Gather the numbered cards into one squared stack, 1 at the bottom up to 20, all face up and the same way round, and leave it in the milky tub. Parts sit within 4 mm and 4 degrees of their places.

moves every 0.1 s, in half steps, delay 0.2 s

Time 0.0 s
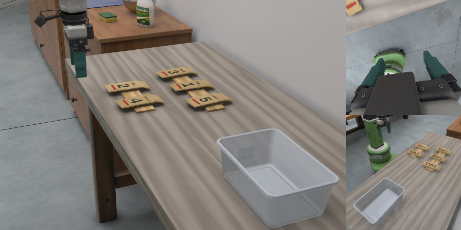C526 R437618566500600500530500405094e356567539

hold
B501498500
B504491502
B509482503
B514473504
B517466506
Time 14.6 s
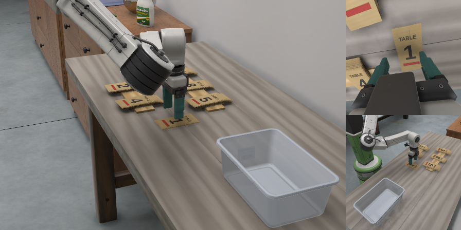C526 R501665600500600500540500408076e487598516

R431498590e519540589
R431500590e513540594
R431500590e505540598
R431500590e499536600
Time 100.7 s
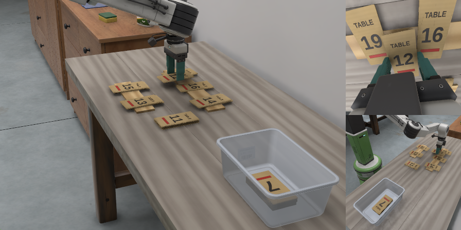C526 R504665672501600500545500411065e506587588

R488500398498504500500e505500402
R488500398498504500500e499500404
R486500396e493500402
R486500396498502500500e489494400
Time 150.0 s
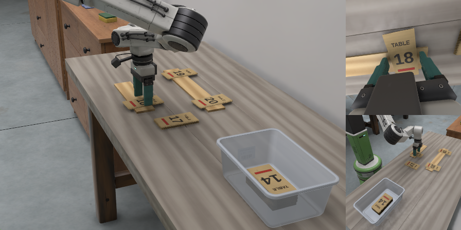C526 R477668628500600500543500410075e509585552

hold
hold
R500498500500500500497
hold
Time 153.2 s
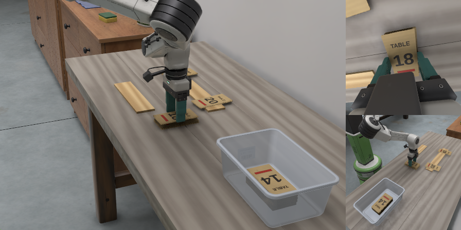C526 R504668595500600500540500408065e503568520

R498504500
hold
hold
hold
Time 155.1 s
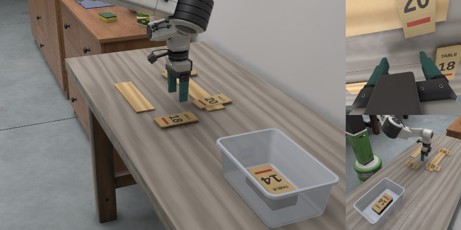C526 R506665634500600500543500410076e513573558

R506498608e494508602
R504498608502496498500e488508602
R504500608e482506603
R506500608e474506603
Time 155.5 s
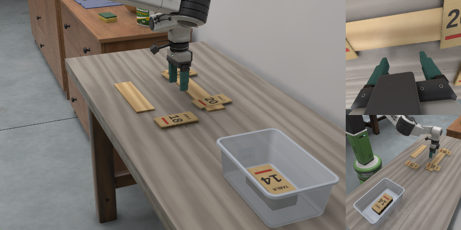C526 R507665657499600499544499410076e512575581

R506500610500498500500e464510605
R504498606e458508604
R503498590502498500500e461502587
R502498570502498498500
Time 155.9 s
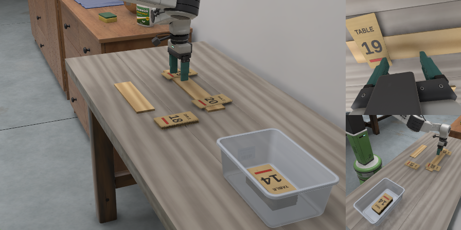C526 R507665678500600499545500411076e507576597

R504498546
R501500528
hold
hold
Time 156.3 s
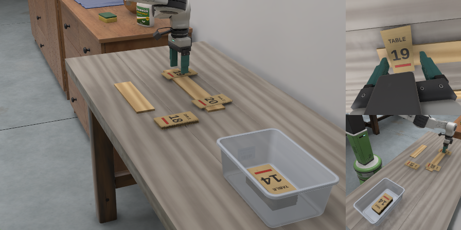C526 R507665694500600500546500411076e499577613

R500498500
hold
R500500500
R502512498500502500500
R502522498
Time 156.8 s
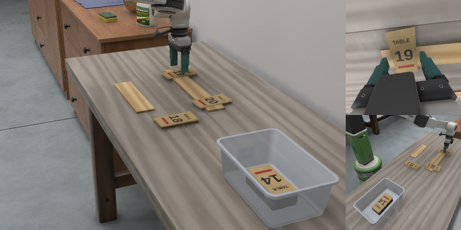C526 R508665695500600500546500411076e498577615

R502522500500502500500
R502514500500502500497
R500508500
R500504500
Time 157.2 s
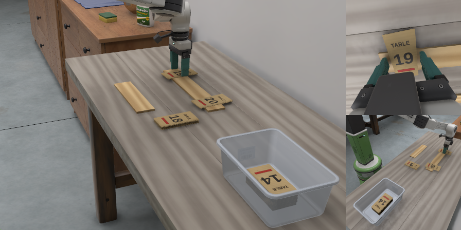C526 R508669695500600500545500411076e497579615

hold
hold
R498500500500500500497
hold
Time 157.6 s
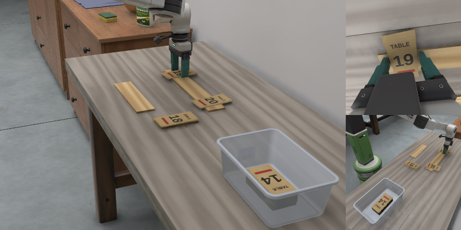C526 R508670695500600500545500411073e496580615

R500498500500500500497
R500498500
R500498498500500500497
hold
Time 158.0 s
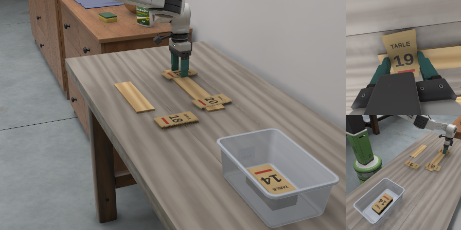C526 R508669695500600500545500411067e496580615

R500500500500500500497
hold
R500498500
R500492494
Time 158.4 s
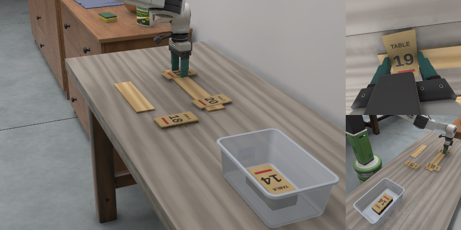C526 R508669695500600500545500411065e496580615

R498484486
R495482466e529484461
R492484444e540482441
R489490418e545488418
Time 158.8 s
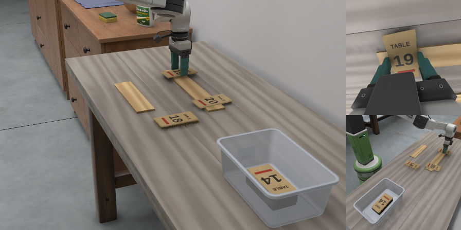C526 R508667693500600500545500411065e498579614

R487494404500502500500e543496406
R484498396e537498403
R484500396500502502500e531496401
R484500396500504502500e525492401
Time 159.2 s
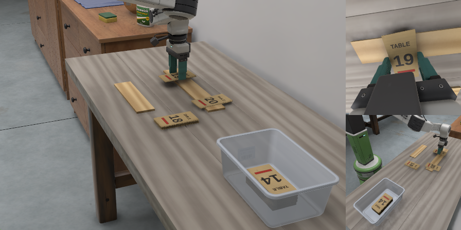C526 R505665675501600500544500410065e507577597

R484500394
R484500394498502500500
R484500396498502500500
R484500398e501490406
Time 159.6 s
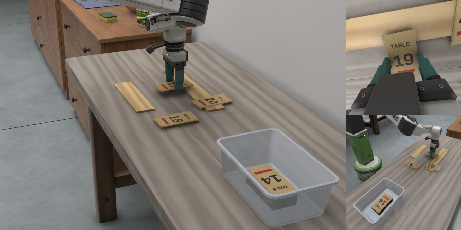C526 R502666650500600500542500409065e513576570

R484500396500502500500e497486406
R484500396e491486404
R486498398498502502500e485488406
R487498414498502502500e483490421
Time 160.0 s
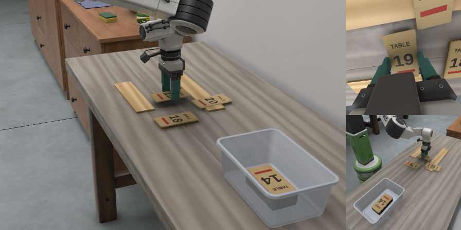C526 R499666631501600500541500409065e513574555

R490500432500502500500e484492439
R492500454e489492460
R497500474
R498500490
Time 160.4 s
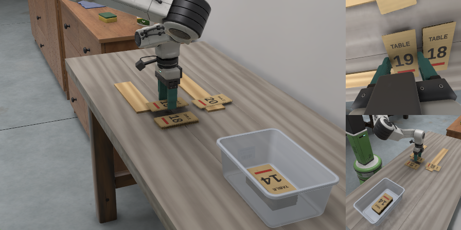C526 R497665613500600500540500408065e509571536

R500500496
hold
hold
R509500482
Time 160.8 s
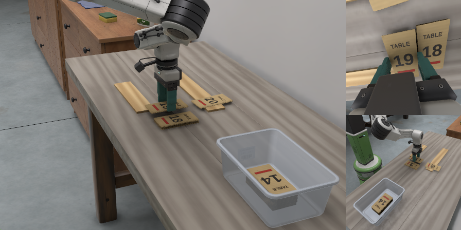C526 R497666611500600500540500408065e509571534

R519500461
R528500439
R534500431e480470445
R528504443
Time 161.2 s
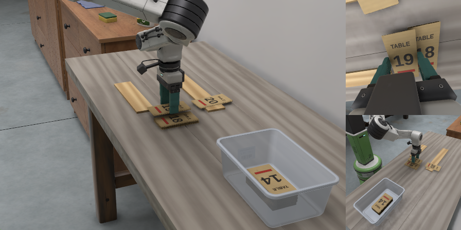C526 R500666604500600500540500408065e506569527

R517508463
R507510484
R502510496500500500511
R500508500
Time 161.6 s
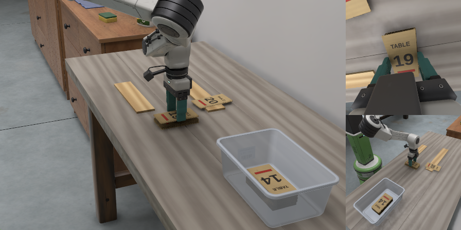C526 R505667595500600500540500408065e504566521

R500504500
hold
hold
hold
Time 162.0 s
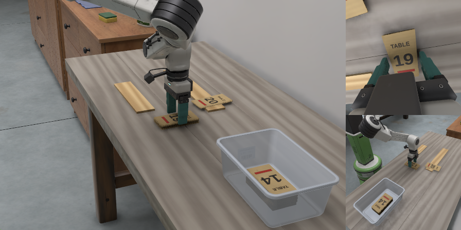C526 R505668595500600500540500408076e504567521

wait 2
R502490504
R508482512
R523480525500498500500
R535482541500496500500
R548488556500496500500e530486559
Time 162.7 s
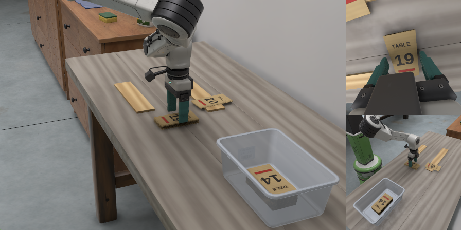C526 R506667596500600500540500408076e504566522

R558492566500494500500
R563496572500494500500
R563498572500494500500
R560500570500494500500e521502575
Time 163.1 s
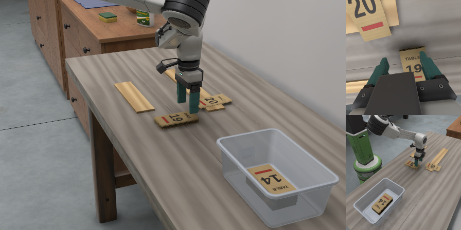C526 R515664608500600500543500410076e510563533

R560500568500494498500e517504573
R552500560500496498500e512504566
R540500547
R527500529500498500500
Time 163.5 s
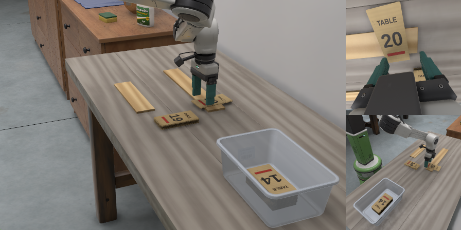C526 R528664623500600500547500412076e514564549

R515502518
R506502508
hold
hold
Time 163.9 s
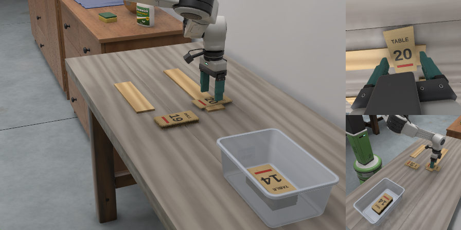C526 R535665631499600499548500412076e515566557

hold
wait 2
R500512500500502500500
R500522498
R498524498500502500500
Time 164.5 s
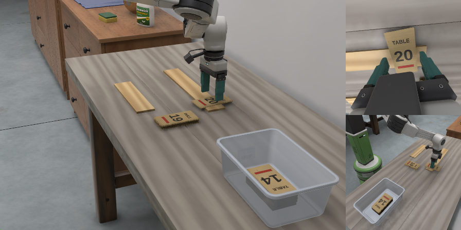C526 R535665630500600500548500412076e515566557

R500516500502502498497
R500508500
R500504500500500500500
hold
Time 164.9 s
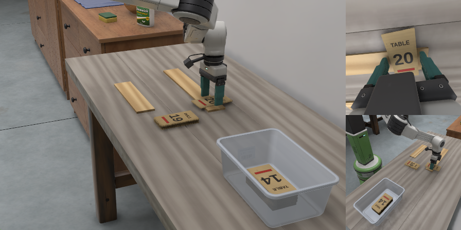C526 R535669630500600500547500412076e514569557

R500500500500500500497
hold
R500498500500500500497
hold
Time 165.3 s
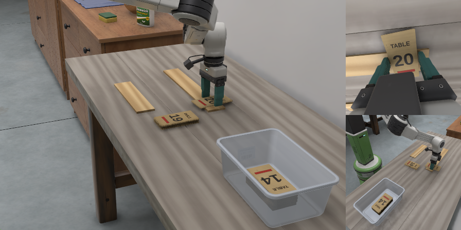C526 R535670630500600500547500411070e514569557

R500500500500500500497
hold
R500500500500500500497
hold
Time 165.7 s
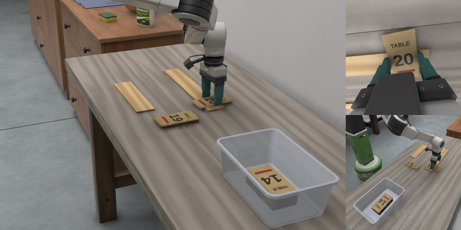C526 R535669630500600500547500412065e514569558

R498498500
R496490498
R488482494
R469478483500502500500e501478476
R445480474500504500500e499478464
R421488463500504500500e494488452
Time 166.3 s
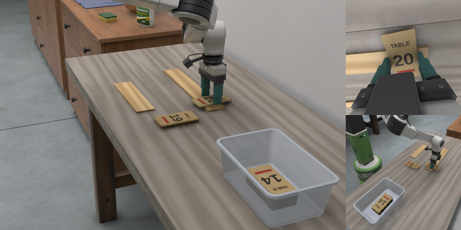C526 R534668630500600500546500411065e514568556

R404496455500506500500e490498446
R398500450500506500500
R400498451500506502500
R415500459500504502500
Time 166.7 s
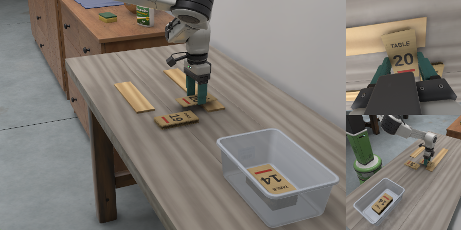C526 R516665621501600500543500410065e513566543

R433500466500504500500e489508472
R453500480e493504482
R474500487e496504492
R488500494498500502500e498504496
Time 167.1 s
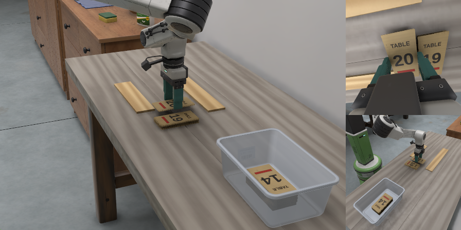C526 R500665613501600500540500408065e510568537

R496500498
hold
hold
R509498482
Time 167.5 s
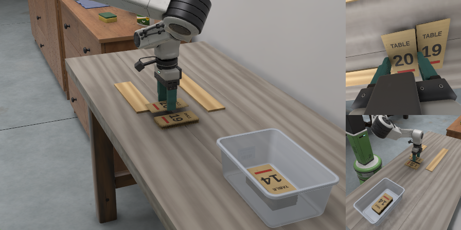C526 R497665611500600500540500408065e510569535

R519498461
R528500439
R532502431e478474441
R526506441e482476455
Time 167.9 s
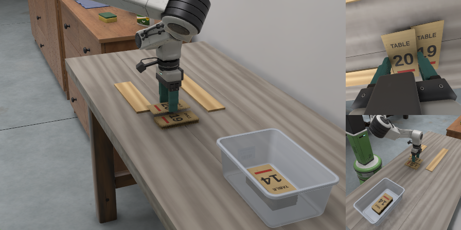C526 R499665607500600500540500408065e508568532

R517508463
R509510484
R502510494500500500517
R498508500
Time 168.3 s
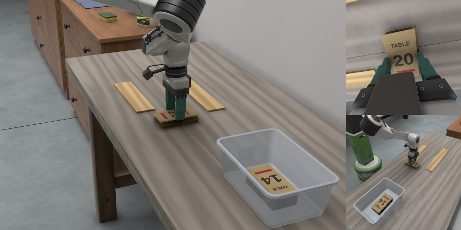C526 R504666596500600500540500408065e505564522

hold
hold
R500500500
hold
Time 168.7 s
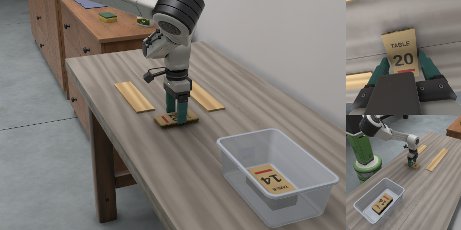C526 R504668595500600500540500408082e504565522

hold
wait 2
R486506494
R474514489
R478516491
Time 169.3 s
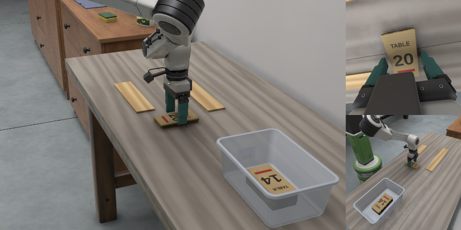C526 R503668595500600500540500408082e504565521

R492514496e488526488
Re486530488
R500504500
hold
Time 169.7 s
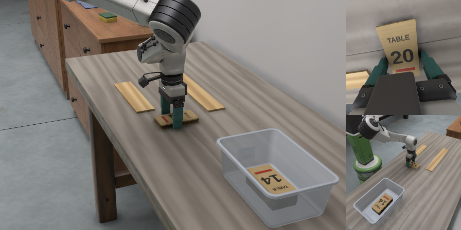C526 R501671594500600500540500408082e501571519

hold
R500500498500500500468
hold
R500500500
hold
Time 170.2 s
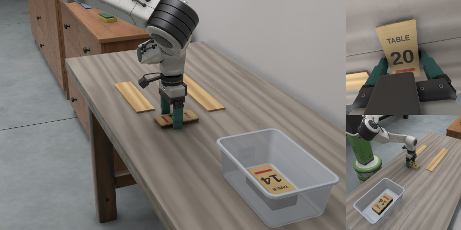C526 R501672594500600500540500408082e501571519

hold
R500500500
hold
hold
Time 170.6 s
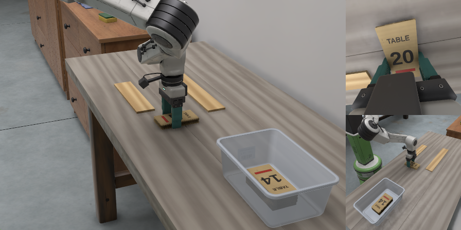C526 R501672594500600500540500408065e501572519

R500490500
R500478500
R500458498
R502440498500502500500
R506422492500514500500
